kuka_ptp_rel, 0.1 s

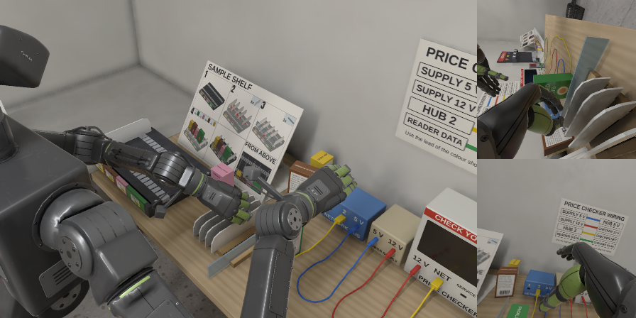R joints -13 61 23 130 -145 46 -119, 482 -370 262, 64 26 -73, 76 -35 54, 96, tips 15 -12 123, 21 106 124, 4 106 125, -13 107 122, -28 104 102. L joints 55 6 -79 99 25 -52 -22, 451 -181 99, 71 -13 -69, 18 98 0, 9, tips 15 -35 124, 24 -59 125, 7 -59 125, -10 -40 66, -21 -39 59. Torso joints 471. Base. Camera -190 -676 887, 63 49 -61, 62 -79 0

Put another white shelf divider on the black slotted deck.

L: PTP_REL {A1 -0.08, A2 -0.17, A3 -0.12, A4 -0.12, A5 -0.30, A6 -0.43, A7 0.14}
